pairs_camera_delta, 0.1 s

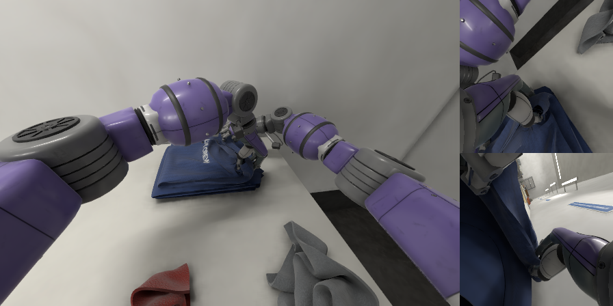R -3 -55 627, -44 32 84, -90 -21 -38, 13, tips 16 34 124, 21 64 126, 4 61 125, -12 61 122. L 43 47 481, -36 72 59, -92 -18 -35, 10, tips 14 -36 124, 21 -60 125, 4 -61 125, -13 -61 122. Base. Head -9 34. Camera 1175, 0 -83 -56

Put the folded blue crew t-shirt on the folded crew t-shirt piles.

R: position x=+3 y=-2 z=-1 rotation rx=+0.1 ry=+0.9 rz=-0.4 grip=+11 thumb thumb_x=-2 thumb_y=-10 thumb_z=+1 index index_x=+0 index_y=+4 index_z=+0 middle middle_x=+0 middle_y=+7 middle_z=+1 ring ring_x=+0 ring_y=+7 ring_z=+0 | L: position x=+3 y=-2 z=-1 rotation rx=+0.3 ry=+0.7 rz=-0.8 grip=+13 thumb thumb_x=+1 thumb_y=+11 thumb_z=+1 index index_x=+0 index_y=-8 index_z=+0 middle middle_x=+0 middle_y=-7 middle_z=+0 ring ring_x=+0 ring_y=-8 ring_z=-1 | base forward=+0 left=+0 turn_left=+0.0
